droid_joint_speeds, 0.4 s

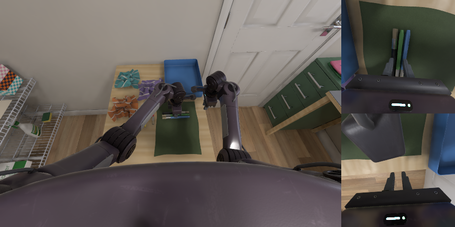R joints 18 -3 10 79 -44 -99 -56, 530 -219 841, 0 0 -100, 100 1 0, 19. L joints 34 -11 -30 47 -44 -78 -14, 518 -50 790, 0 0 -100, -100 -2 0, 26. Torso joints 807. Base. Camera 122 -4 1500, 49 -2 -87, -4 -100 0

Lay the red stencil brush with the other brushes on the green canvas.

[0.00, 0.00, 0.00, 0.00, 0.00, 0.00, 0.00, 0.83, -0.12, 0.01, 0.22, 0.27, -0.04, -0.25, 0.21, 0.77, 0.000, 0.000, 0.000, 0.000]
